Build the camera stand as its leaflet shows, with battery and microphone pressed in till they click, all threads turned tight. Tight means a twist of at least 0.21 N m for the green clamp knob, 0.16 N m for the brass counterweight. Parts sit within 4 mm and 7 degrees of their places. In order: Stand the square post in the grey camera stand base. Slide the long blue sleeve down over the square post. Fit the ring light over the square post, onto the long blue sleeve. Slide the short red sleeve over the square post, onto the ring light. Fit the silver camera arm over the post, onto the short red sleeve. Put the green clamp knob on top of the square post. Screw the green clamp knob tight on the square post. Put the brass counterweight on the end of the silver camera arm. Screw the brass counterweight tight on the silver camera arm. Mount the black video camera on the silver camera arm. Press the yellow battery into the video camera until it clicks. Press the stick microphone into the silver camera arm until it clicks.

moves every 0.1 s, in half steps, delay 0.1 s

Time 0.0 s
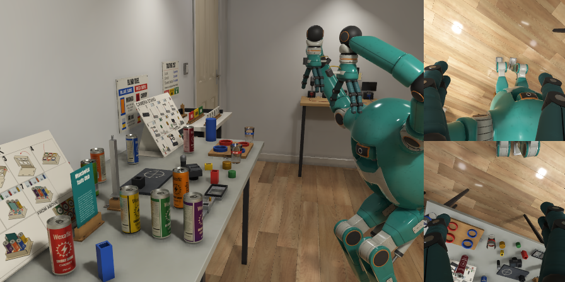C515 R613546659500600500521500402126t500425646i512574647m488574647e637520723 L616552564501600500479500598126t500575645i512426647m488426647e657529513

hold
B503500499
B510501498
B521502496
B532503493
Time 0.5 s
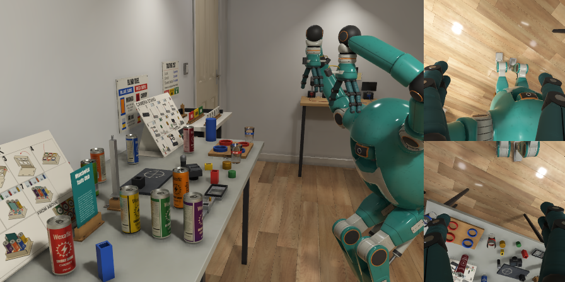C515 R612546659500600500521500402126t500425646i512574647m488574647e635520723 L614552564500600500479500598126t500575645i512426647m488426647e655529513

B542504491
B550504490
B557505488
B562505487
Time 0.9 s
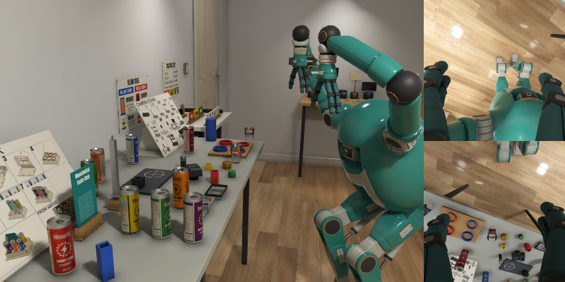C515 R594546656500600500518500402126t500425646i512574647m488574647e621520720 L593552561500600500482500598126t500575645i512426647m488426647e636529509

B566506486
B568506486
B568505486
B566505486
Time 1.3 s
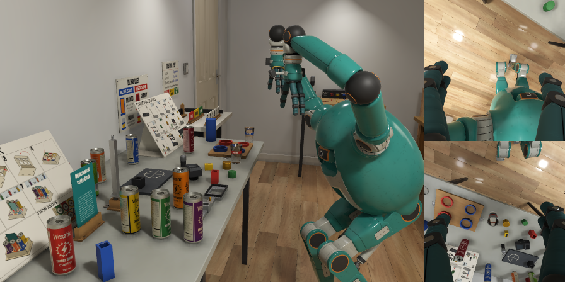C515 R567546652500600500514500401126t500425646i512574647m488574647e598520715 L563552557500600500486500599126t500575645i512426647m488426647e604529504

B563505486
B557505488
B551505489
B543504491
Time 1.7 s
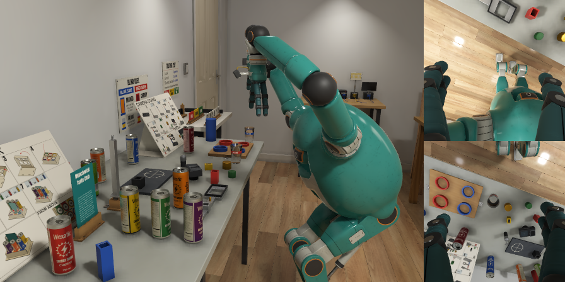C515 R542547649500600500510500401126t500425646i512574647m488574647e575520711 L534552555501600500490500599126t500575645i512426647m488426647e573529500

B535503493
B525502495
B514501497
hold
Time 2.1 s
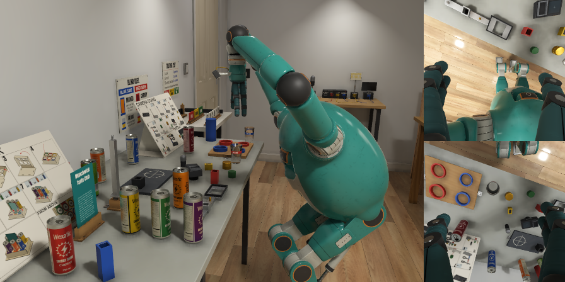C515 R529547648500600500508500400126t500425646i512574647m488574647e562520709 L519552554501600500492500600126t500575645i512426647m488426647e555529498

hold
hold
hold
hold
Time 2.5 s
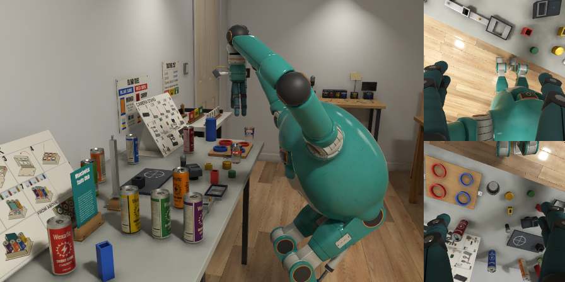C515 R530546649500600500508500400126t500425646i512574647m488574647e561520709 L520552554500600500492500600126t500575645i512426647m488426647e554529498

hold
hold
L479508492502502510500t500493500i500507500m500507500
L452516484502506521500t500488500i500512500m500512500
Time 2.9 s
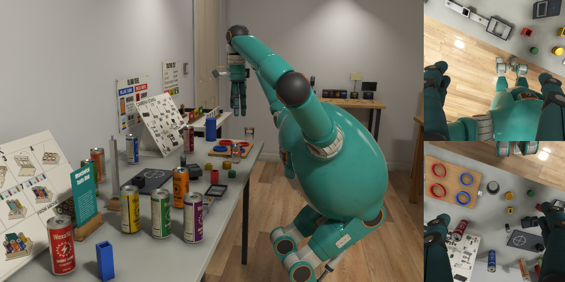C515 R530546649500600500508500400126t500425646i512574647m488574647e561520709 L519552554500600500492500600126t500575645i512426647m488426647e554529498

L426524476503508531500t500489500i500511500m500511500
L409530472504510540500t500491500i500511500m500511500
L401536467504510544500t500493500i500511500m500511500
L397536464505512546500t500494500i500511500m500511500
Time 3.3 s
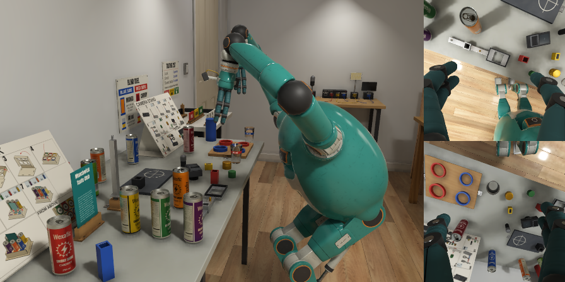C515 R530546649500600500508500400126t500425646i512574647m488574647e561520709 L502558549476597503499496600103t500561646i512441647m488441647e554535494

L395536465505512546500t500494500i500511500m500511500
L395536465505512546500t500494500i500511500m500511500
L393536466506512548500t500493500i500511500m500511500
L393536466506510548500t500492500i500511500m500511500
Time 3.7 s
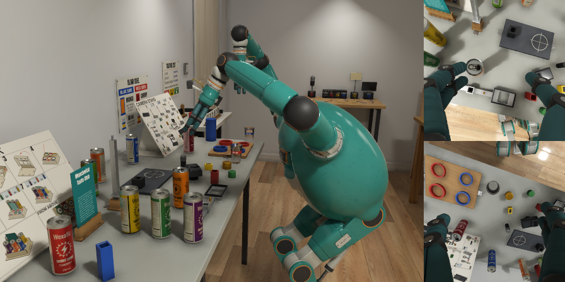C515 R530546649500600500508500400126t500425646i512574647m488574647e561520709 L479566541446584510509495599082t500554646i512454647m488454647e557544486

L395538465506510548500t500491500i500512500m500512500
L395538465506512548500t500491500i500511500m500511500
L393538466507512547500t500491500i500505500m500505500
L395538465507512545500t500491500i500504500m500504500e494534492
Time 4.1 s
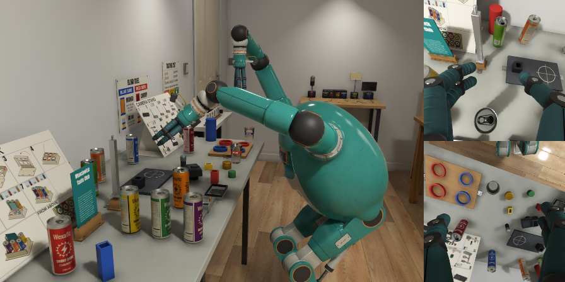C515 R530546649500600500508500400126t500425646i512574647m488574647e561520709 L456573534423561518519496598059t500544646i512467647m488467647e560553481

L406536469505510541500t500489500e486530497
L419530474504508535500t500491498i500510498m500510498e479528502
L439522481503506527500t500497500i500501500m500501500
L459516487502504519500t500491498i500505499m500505499
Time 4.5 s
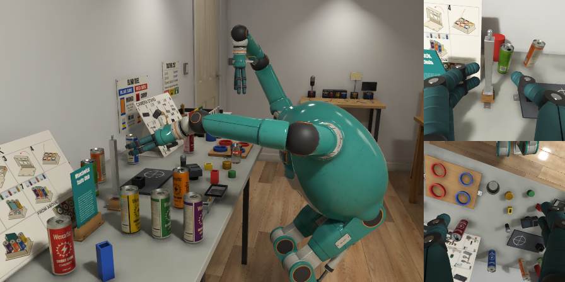C515 R530547648500600500508500400126t500425646i512574647m488574647e561520709 L437580528411537525527499596042t500532645i512473646m488473646e557560480

L480506494502502510500t500499500i500497500m500497500
Li500497500m500497500
L500500500
hold
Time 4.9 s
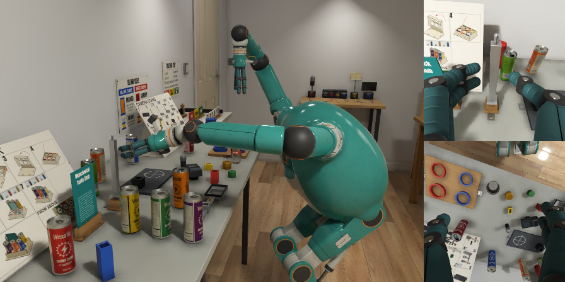C515 R530546649500600500508500400126t500425646i512574647m488574647e561520709 L433581527409531527528500596041t500530645i512471646m488471646e555563481

L496502502t500497500i500504500m500504500
L483504505t500496500
L467508510
L459512511500498500500t500496500i500504500m500504500
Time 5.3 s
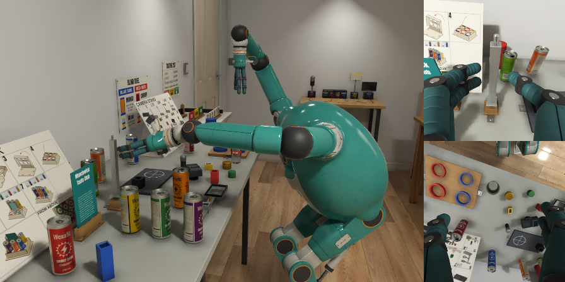C515 R530546648500600500508500400126t500425646i512574647m488574647e561520709 L431581527409531527528500596037t500528645i512474646m488474646e553563481

L459512511t500496500
L465510511t500484495i500513497m500513497
L474508509t500496500i500504500m500504500
L485504505t500498501i500503501m500503501
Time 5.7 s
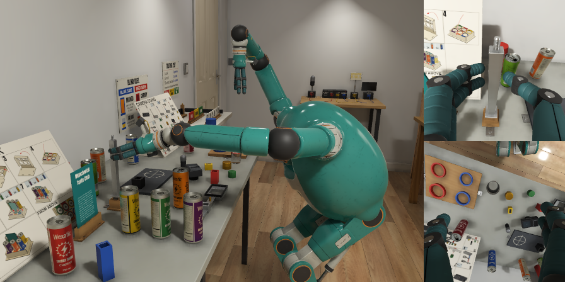C515 R530546649500600500508500400126t500425646i512574647m488574647e561520709 L422584530409531526528500596019t500518643i512481645m488481645e546565486

Lt500506503i500501502m500501502
Li500503501m500503501
Li500505500m500505500
Lt500501500i500506500m500506500
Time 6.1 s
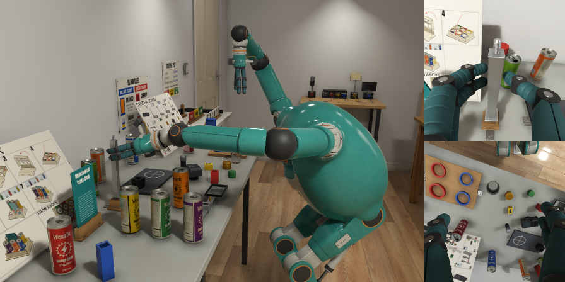C515 R530546648500600500508500400126t500425646i512574647m488574647e561520709 L421584530409531526527500596021t500522646i512483647m488483647e544565487

Li500506500m500506500
Li500505500m500506500
Li500506500m500506500
Li500506500m500501500
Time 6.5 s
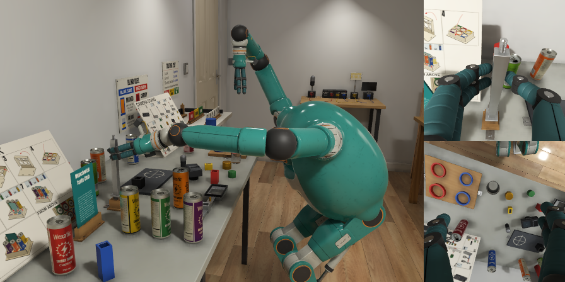C515 R530546649500600500508500400126t500425646i512574647m488574647e561520709 L421584530409531526527500596016t500523646i512489647m488489647e544565487

Li500506500
L502500499498500501500t500484494i500510494m500512494
Lt500469485i500521487m500524487
Lt500459476i500529481m500531482
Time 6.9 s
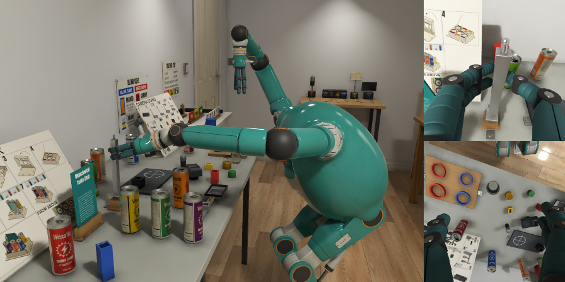C515 R530546649500600500508500400126t500425646i512574647m488574647e561520709 L421584530409531526527501596013t500522645i512492647m488491646e544565487

Lt500461477
Lt500462477
L500496500t500463478m500530482
L500476500
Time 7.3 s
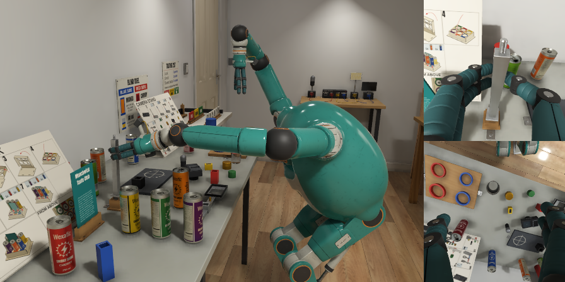C515 R530546649500600500508500400126t500425646i512574647m488574647e561520709 L421584530409531526527501596011t500520644i512492646m488492646e544565487

L501452502
L503436507501500502500e501472506
L507436521e500470509
L514454553e494478511
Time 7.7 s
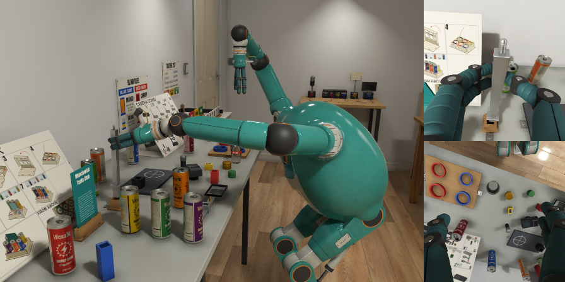C515 R530546648500600500508500400126t500425646i512574647m488574647e561520709 L422574531408530526527501596011t500520644i512492646m488492646e544562487

L524478585502500499500
L530488605
L532494608
L530494609500502500500
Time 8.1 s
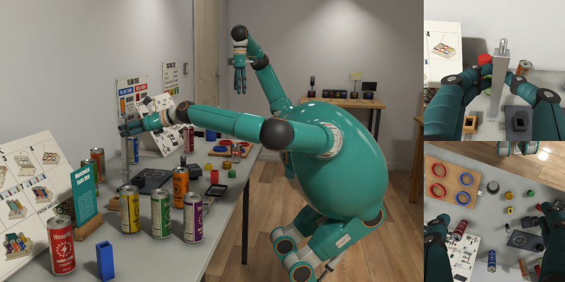C515 R530547649500600500508500400126t500425646i512574647m488574647e561520709 L427569549408531526527500596011t500520644i512492646m488492646e542559490

L528494605e466494537
L526494595e471490534
L524496581502500499500e473492534
L519496559
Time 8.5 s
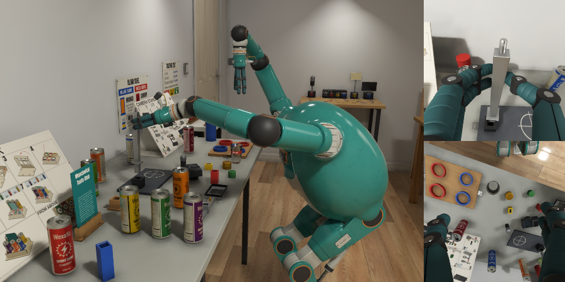C515 R530546649500600500508500400126t500425646i512574647m488574647e561520709 L433568571409530527528500596011t500520644i512492646m488492646e535559497

L512498538
L506500519
hold
L500500500
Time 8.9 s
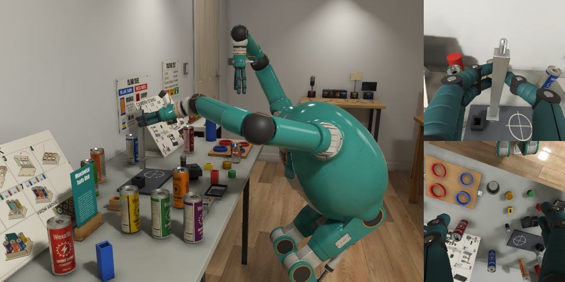C515 R530546649500600500508500400126t500425646i512574647m488574647e561520709 L435568578409531527528499596011t500520644i512492646m488492646e532558502

hold
L498500496
L494504481500498500500
L488508462499494498500
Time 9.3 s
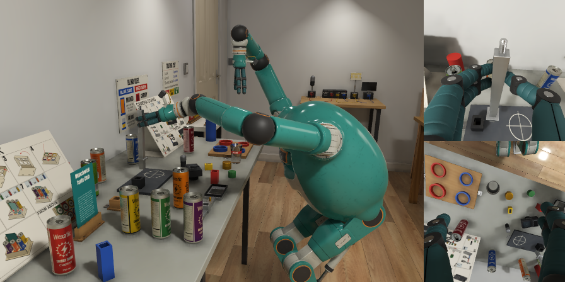C515 R530547649500600500508500400126t500425646i512574647m488574647e561520709 L435568577409531527528499596011t500520644i512492646m488492646e532558502

L483512451501492497500
L484514453501492497500
L491516469
L497518488
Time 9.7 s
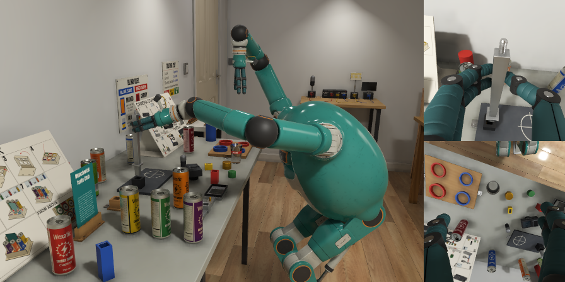C515 R530546648500600500508500400126t500425646i512574647m488574647e561520709 L431571568408532522523498597011t500520644i512492646m488492646e533560499

L499518498
L500514500
hold
L500504500
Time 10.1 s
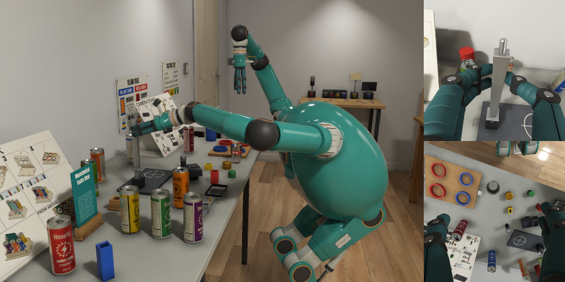C515 R530546649500600500508500400126t500425646i512574647m488574647e561520709 L431575567408532522523498597011t500520644i512492646m488492646e534562498

L500500500i500530481
hold
hold
hold
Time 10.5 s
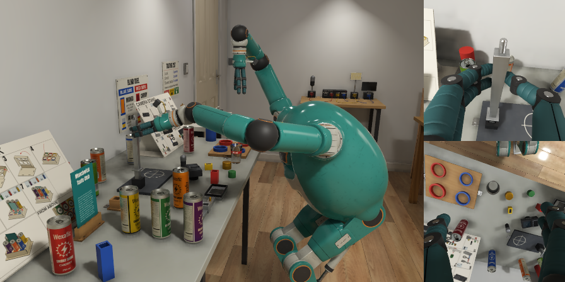C515 R530546649500600500508500400126t500425646i512574647m488574647e561520709 L431575567408532522523498597011t500520644i512492646m488492646e534562498

L500514500
L500530500
L500534500e499508498
L500524500e498504501
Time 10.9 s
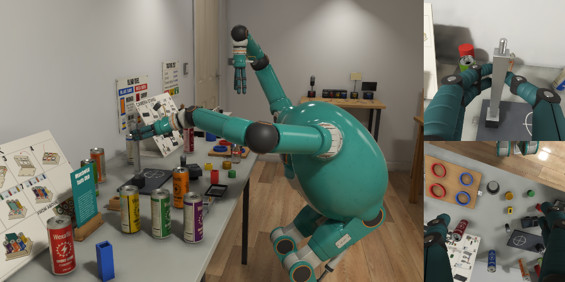C515 R530546648500600500508500400126t500425646i512574647m488574647e561520709 L431579567408532522522498597011t500520644i512492646m488492646e533563498

L502516499
L502516499
L500506500
hold
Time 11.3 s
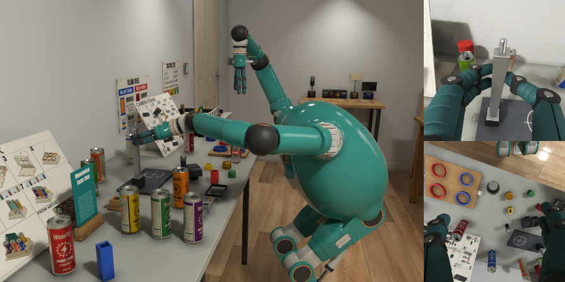C515 R530547649500600500508500400126t500425646i512574647m488574647e561520709 L431583567408532522523498597011t500520644i512492646m488492646e533565497

hold
hold
Lt500480492i500516492m500516493
Lt500499500i500501500m500501500
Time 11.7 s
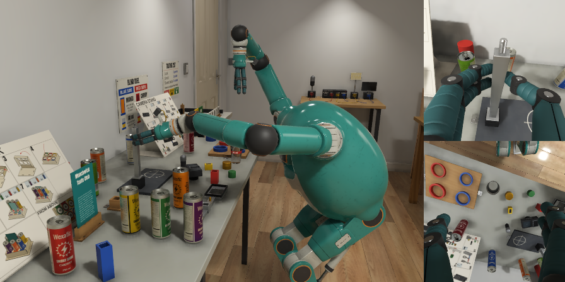C515 R530546649500600500508500400126t500425646i512574647m488574647e561520709 L431583567408532522523498597011t500520644i512492646m488492646e533565497

L500500500t500501500i500499500m500499500
Lt500502500i500498500m500498500
Lt500503499i500497499m500497499
Lt500508500i500488500m500488500
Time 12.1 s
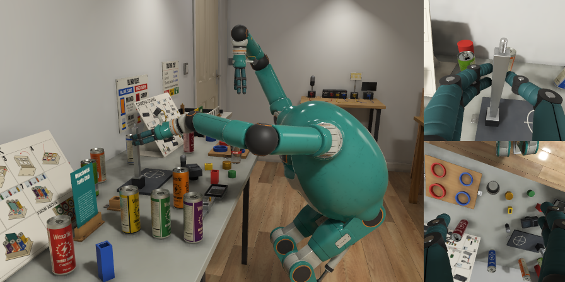C515 R530546649500600500508500400126t500425646i512574647m488574647e561520709 L431583567408532522523498597016t500523645i512490647m488489647e533565497

Lt500509500i500485500m500486500
L506498498t500505501i500488500
L527490492t500499501m500494500
L548482486t500504500i500491500m500491500
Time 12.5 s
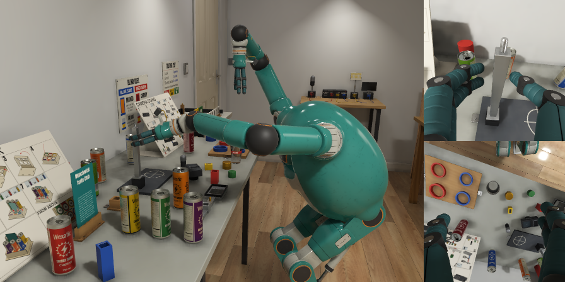C515 R530547649500600500508500400126t500425646i512574647m488574647e561520709 L432582567408532522523498597037t500531645i512477647m488476647e534565497

L562478477500498500500t500506500i500489500m500489500
L559482459501494497500t500506500
L536494428501486493500
L513506399501480493500e550486465
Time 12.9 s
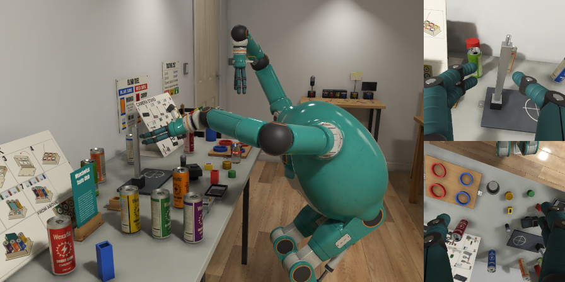C515 R530546649500600500508500400126t500425646i512574647m488574647e561520709 L444578560408533519519498598052t500536645i512467647m488466647e542562490

L502512384501476493500
L500512380500474491500
L499512378502474490500
L497512379502474490500
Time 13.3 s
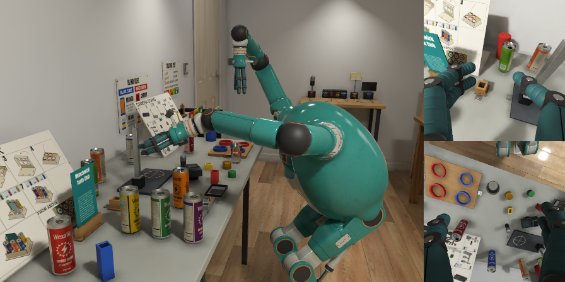C515 R530546649500600500508500400126t500425646i512574647m488574647e561520709 L445581534408539502501496600053t500536645i512465646m488465647e552561482

L497514379500472491500
L499512378500472491500
L499512378501474493500e529496487
L498512381501474493500e523492492
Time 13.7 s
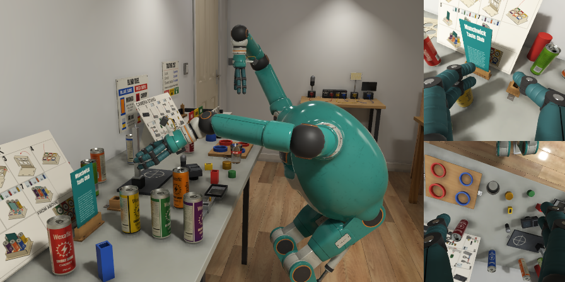C515 R530547649500600500508500400126t500425646i512574647m488574647e561520709 L445584508412545485481496598053t500536645i512465646m488465647e560561478

L497512379500474491500
L499512378500474491500
L499512378500474491500
L498512381500472491500
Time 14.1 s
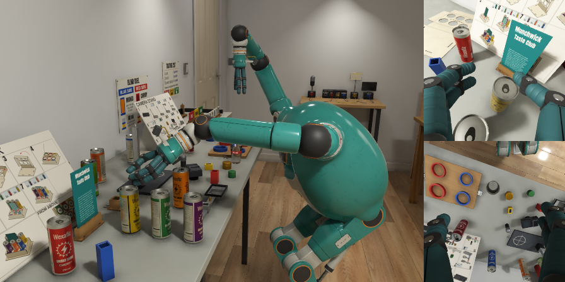C515 R530546649500600500508500400126t500425646i512574647m488574647e561520709 L445587481419550469463497593053t500536645i512465646m488465647e564561477

L498512381501472493500
L497514379501474493500
L497516379501474493500
L496528395501478493500e471506513
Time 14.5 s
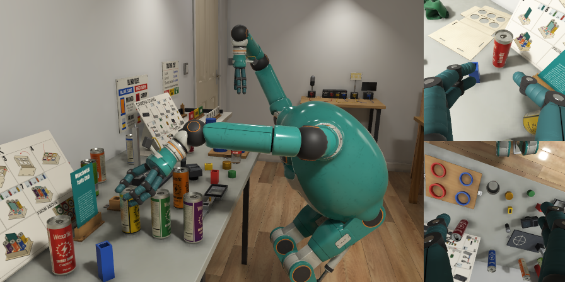C515 R530546649500600500508500400126t500425646i512574647m488574647e561520709 L445590454430555455445498584053t500536645i512465646m488465647e561562477

L493556433500486496500
L488570468
L486562482
L486538489
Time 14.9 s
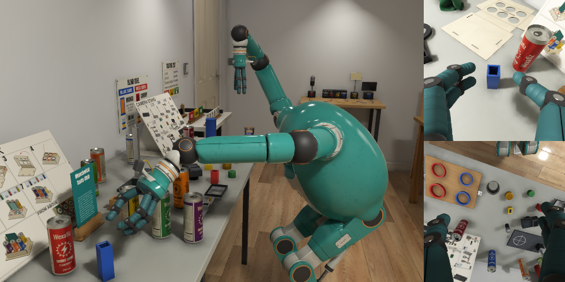C515 R530547649500600500508500400126t500425646i512574647m488574647e561520709 L444601442436557450438500579054t500536645i512465646m488465647e556565479

L491518495
hold
hold
hold
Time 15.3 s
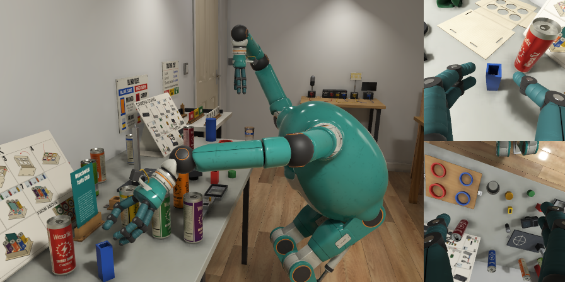C515 R530546649500600500508500400126t500425646i512574647m488574647e561520709 L442605440435557449438500579054t500536645i512465646m488465647e554568480

hold
L493514494t500495500i500505500m500505500
L486530489
L482538484t500495500i500505500m500505500
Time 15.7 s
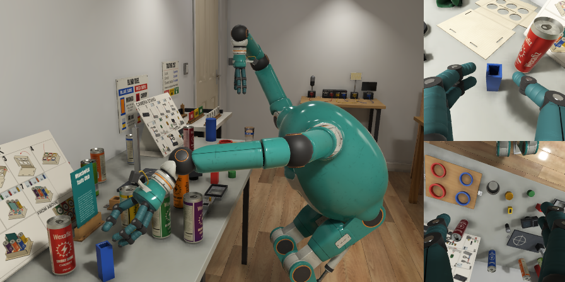C515 R530546649500600500508500400126t500425646i512574647m488574647e561520709 L441607440435557449438500579050t500534646i512467647m488467647e553568480

L482536484499502498500t500495500i500505500m500505500
L484530487t500495500i500505500m500505500
L487524490500500500500t500495500i500505500m500505500
Lt500495500i500505500m500505500
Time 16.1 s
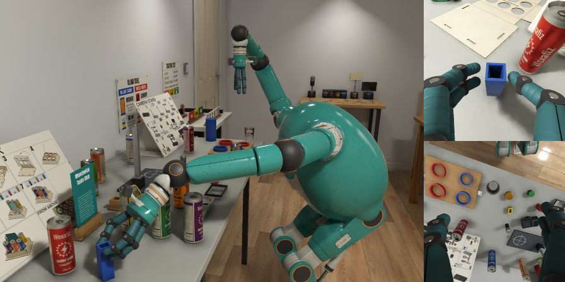C515 R530546648500600500508500400126t500425646i512574647m488574647e561520709 L437614437435558450439500579038t500528646i512473647m488473647e548572483

L499504498t500495500i500505500m500505500
L500500500t500495500i500505500m500505500
Lt500495500i500505500m500505500
Lt500495500i500505500m500505500
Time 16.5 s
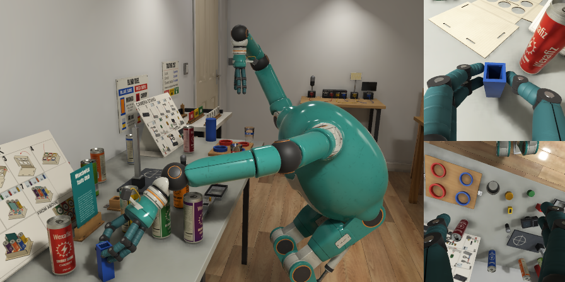C515 R530546649500600500508500400126t500425646i512574647m488574647e561520709 L437615436435557450439500579027t500522646i512478647m488478647e547573483

Lt500500499i500501500m500502500
Lt500484494i500511496m500511496
Lt500470485i500522491m500522491
L500496500t500460476i500531485m500531485
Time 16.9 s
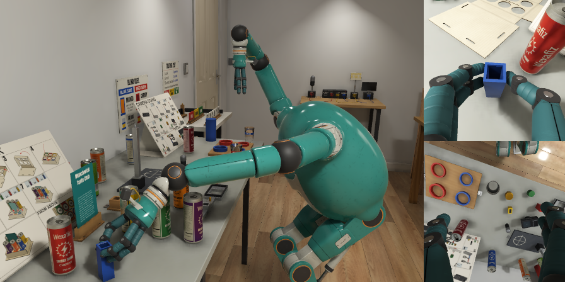C515 R530546649500600500508500400126t500425646i512574647m488574647e561520709 L437615436435558450439500579023t500520645i512480646m488480646e547573483

L500474500t500462477
L500446500i500532484m500532484
L500422500
L501406506500502500500
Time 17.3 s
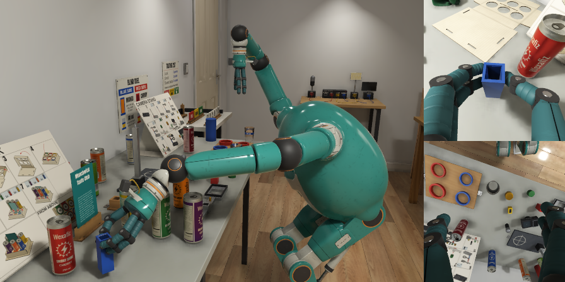C515 R530546648500600500508500400126t500425646i512574647m488574647e561520709 L437608436435557450439500579021t500519644i512480646m488480646e547572484

L500404530500506500500
L498412560500512500500
L493430590500518500500e516464497
L493448608500522500500
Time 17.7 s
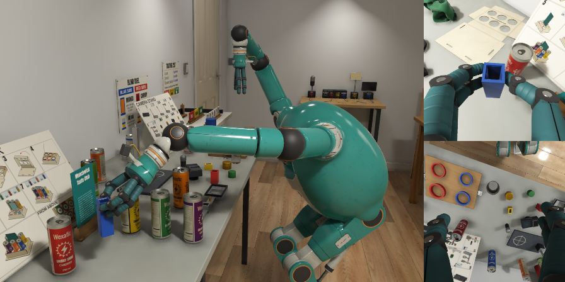C515 R530546648500600500508500400126t500425646i512574647m488574647e561520709 L436588445432558454444500583021t500519644i512480646m488480646e549565484

L493456614500524500500
L493458614500524500500
L493458614500522500500
L493458614502524499500
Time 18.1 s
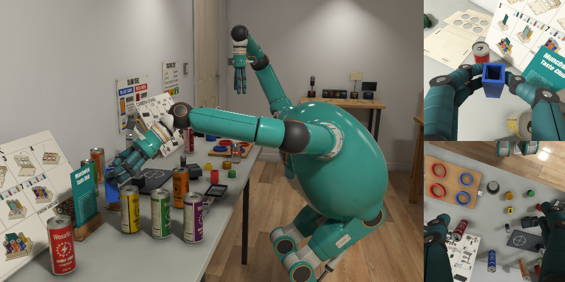C515 R530546648500600500508500400126t500425646i512574647m488574647e561520709 L434579470425557466459501591021t500519644i512480646m488480646e551560483

L493456614502524499500
L493456614501524502500e487478516
L491458615501524502500
L492458612500524500500
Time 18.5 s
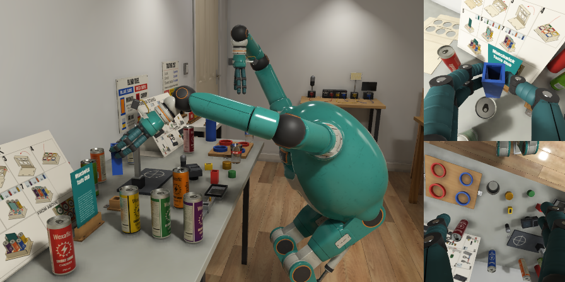C515 R530547648500600500508500400126t500425646i512574647m488574647e561520709 L433570495420557480475500597021t500519644i512480646m488480646e549556486

L493458614500524500500
L493456614500524500500
L493456614500524500500
L491456615500522500500
